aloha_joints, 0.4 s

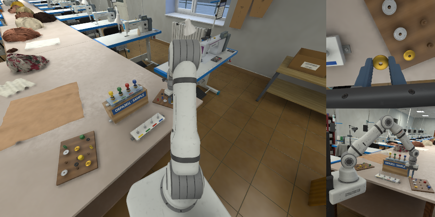R joints 27 38 97 0 45 -44, 563 -253 102, 0 0 -100, 30 -95 0, 27. Torso joints 488. Base. Camera -5 113 730, 61 -32 -73, -46 -89 0
[0.465, 0.661, 1.699, -0.005, 0.784, -0.764, 0.24, 0.488, 0.000, 0.000, 0.000]

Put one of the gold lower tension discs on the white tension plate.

[0.343, 0.553, 1.887, 0.000, 0.707, -0.646, 0.14, 0.488, 0.000, 0.000, 0.000]
